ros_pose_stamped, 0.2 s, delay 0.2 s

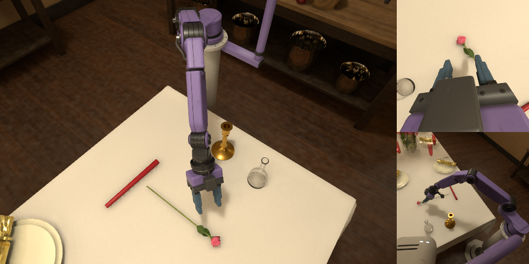R 553 426 124, 33 43 -84, 88 -46 11, 52. Camera 799 574 900, -46 -36 -81, -62 78 1
pose: {position: {x: 0.5525, y: 0.4258, z: 0.1239}, orientation: {x: -0.812, y: -0.510, z: -0.265, w: 0.098}}
gripper: {position: 0.0524}

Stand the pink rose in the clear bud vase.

pose: {position: {x: 0.5786, y: 0.4657, z: 0.0591}, orientation: {x: -0.824, y: -0.441, z: -0.316, w: 0.164}}
